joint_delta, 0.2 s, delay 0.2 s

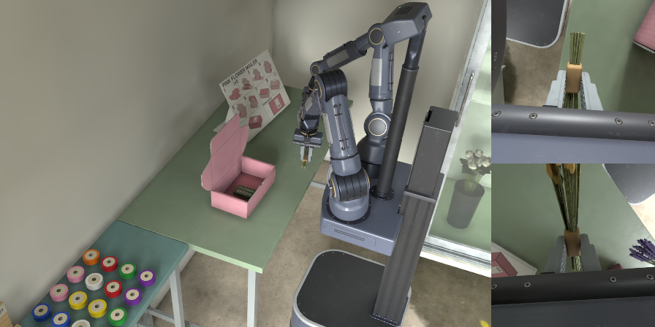R joints -3 12 -22 115 -4 47 -68, 381 -295 162, 8 18 -98, -79 62 5, 18. L joints -55 41 -9 113 -11 43 -22, 301 -57 123, 0 0 -100, 98 18 0, 18. Torso joints 482. Base. Camera -206 1584 1408, 34 -71 -61, -90 -44 1

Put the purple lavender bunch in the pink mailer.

R500500500500500501500498 L500500500500500500500498 B491521498
